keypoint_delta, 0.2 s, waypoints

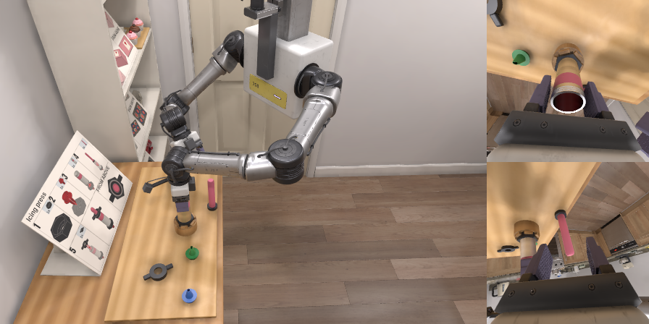R -160 859 994, 43 83 -35, 76 -13 63, 58. L -191 884 824, 0 100 0, -15 0 99, 54. Base. Camera 1031, 1 65 76, 100 -1 0

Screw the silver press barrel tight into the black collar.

R500500499499500501499500501 L500499499475500492524500509 B500500500
